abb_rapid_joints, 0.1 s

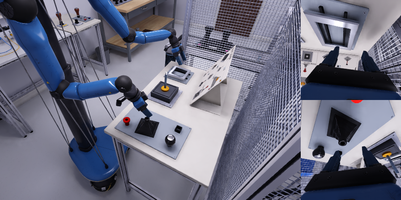R joints -9 -3 111 12 -83 -25, 491 -104 123, 37 27 -89, -58 81 0, 67. L joints 39 27 63 26 -72 -57, 589 509 83, 50 -13 -86, 25 97 -1, 70. Torso joints 845. Base. Camera 686 -707 786, -20 70 -68, 96 28 0
T_ROB_R: MoveAbsJ [-8.8,-3.0,111.2,12.2,-83.4,-25.3], vmax, fine, tool0;
T_ROB_R: g_MoveTo 67.3;
T_ROB_L: MoveAbsJ [39.0,26.5,63.1,26.0,-72.0,-57.4], vmax, fine, tool0;
T_ROB_L: g_MoveTo 70.0;
Set_torso [845.0];
Set_base [0.0,0.0,0.0];

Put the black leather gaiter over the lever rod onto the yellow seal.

T_ROB_R: MoveAbsJ [-6.0,-3.1,112.3,11.5,-85.6,-25.8], vmax, fine, tool0;
Set_base [0.0,0.1,0.0];
